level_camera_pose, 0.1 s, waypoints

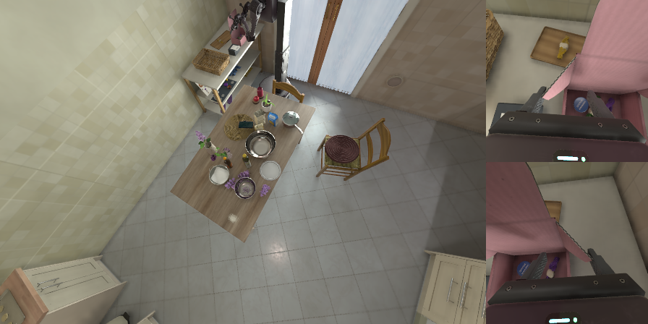R -250 1365 2577, -51 80 32, 53 0 85, 80. L -371 1365 2381, -52 80 30, 51 1 86, 80. Base. Camera 1544, -15 92 35, 99 16 0
R437841894449580532553500585080 L407841845448580530551501586080 B500500500

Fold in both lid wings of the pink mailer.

R439841890451580534557500582040 L411841846446580528547501588040
